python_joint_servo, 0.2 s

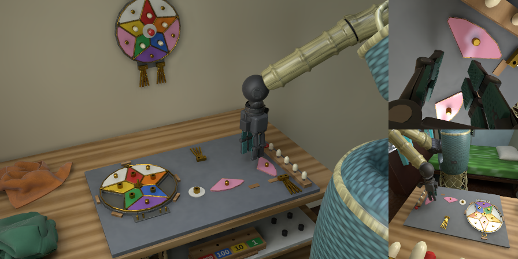R joints 138 34 36 117 -60 -57 -34, 647 -170 868, 0 1 -100, -100 1 0, 40. Torso joints 487. Camera -221 667 1626, 72 -49 -49, -58 -81 -3
arm.servo_j([2.409, 0.594, 0.634, 2.047, -1.046, -0.990, -0.592])
arm.gripper.move(0.040)
torso.move(0.487)

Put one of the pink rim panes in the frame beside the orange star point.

arm.servo_j([2.441, 0.659, 0.592, 2.099, -1.085, -0.995, -0.669])
